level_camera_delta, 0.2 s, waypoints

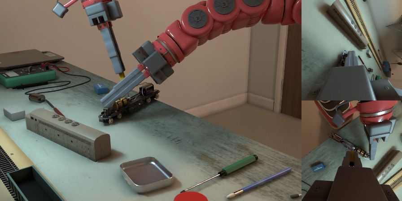R -74 194 797, 28 95 -13, -11 -10 -99, 10. L -92 240 711, -78 57 -27, -61 -78 12, 0. Camera 1140, -1 32 95, 100 3 0

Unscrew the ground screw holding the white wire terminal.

R499500500500500500491 L500502500500500499500
